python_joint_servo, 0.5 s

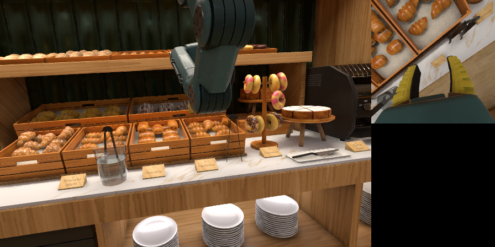R joints 84 -41 61 101 -10 -103 25, -64 -323 246, -13 -32 -94, -92 39 -1, 64. Torso joints 513. Base. Camera 132 498 361, -15 -97 -19, -99 16 -6
arm.servo_j([1.472, -0.721, 1.073, 1.768, -0.167, -1.805, 0.439])
arm.gripper.move(0.064)
torso.move(0.513)
base.move(0.000, 0.000, 0.000)

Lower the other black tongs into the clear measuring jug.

arm.servo_j([1.470, -0.722, 1.073, 1.769, -0.167, -1.805, 0.440])
arm.gripper.move(0.063)
base.move(-0.092, 0.000, 0.000)
